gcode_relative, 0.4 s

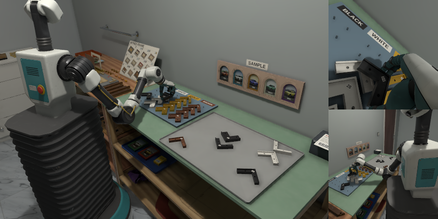R 546 -354 60, 2 -1 -100, 94 -33 2, 69, tips 16 5 124, 24 89 125, 6 89 125, -10 43 56, -22 42 51. Base. Camera -749 -1043 754, 77 43 -47, 45 -89 -6

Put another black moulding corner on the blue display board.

G91 G1 X32.3 Y54.3 Z-0.8 A0.0 B0.4 C16.0 S53.9
